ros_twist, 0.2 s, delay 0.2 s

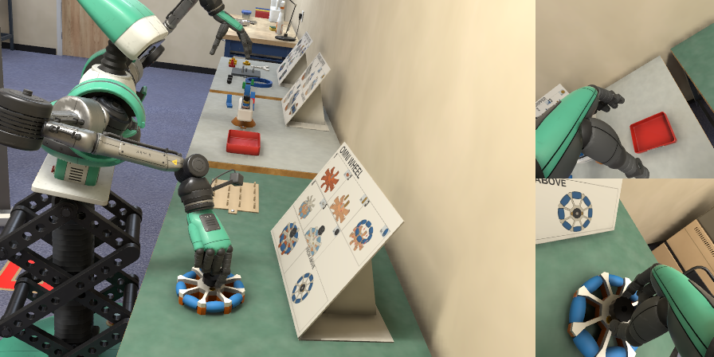R 312 -532 47, -1 0 -100, 40 -92 -1, 23, tips 16 21 124, 14 72 125, 7 45 62, -10 42 56, -22 41 51. L 420 328 348, 0 0 -100, -100 0 0, 96, tips 15 12 123, 21 -106 124, 4 -106 125, -13 -107 122, -28 -104 102. Base. Camera 171 -1469 663, 22 90 -38, 97 -18 13

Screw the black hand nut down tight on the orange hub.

right_twist: {linear: {x: 0.003, y: -0.002, z: 0.000}, angular: {x: -0.02, y: -0.02, z: 1.49}}
right_gripper: {position: 0.028}
right_thumb: {thumb_x: 0.000, thumb_y: 0.000, thumb_z: 0.000}
right_index: {index_x: 0.005, index_y: 0.002, index_z: 0.000}
right_middle: {middle_x: 0.000, middle_y: -0.010, middle_z: 0.031}
right_ring: {ring_x: 0.000, ring_y: -0.005, ring_z: 0.011}
right_little: {little_x: -0.001, little_y: -0.005, little_z: 0.011}
left_twist: {linear: {x: 0.000, y: 0.000, z: 0.000}, angular: {x: 0.00, y: 0.00, z: 0.00}}
left_gripper: {position: 0.096}
left_thumb: {thumb_x: 0.000, thumb_y: 0.000, thumb_z: 0.000}
left_index: {index_x: 0.000, index_y: 0.000, index_z: 0.000}
left_middle: {middle_x: 0.000, middle_y: 0.000, middle_z: 0.000}
left_ring: {ring_x: 0.000, ring_y: 0.000, ring_z: 0.000}
left_little: {little_x: 0.000, little_y: 0.000, little_z: 0.000}
cmd_vel: {linear: {x: 0.000, y: 0.000}, angular: {z: 0.00}}
